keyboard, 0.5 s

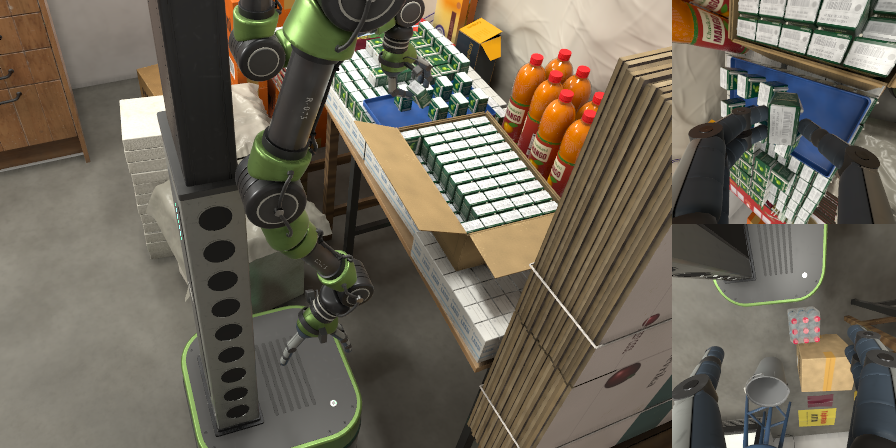R 19 1276 817, 0 100 0, 95 0 33, 126, tips 0 -75 146, 12 74 147, -12 74 147. L 245 944 1378, 49 84 22, -73 53 -43, 29, tips 0 23 145, 12 -23 146, -12 -23 146. Base. Camera 1976, 4 72 69, 100 -5 0

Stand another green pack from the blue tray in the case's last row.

L> d2 r2 s45 k15 q26 j3 x15
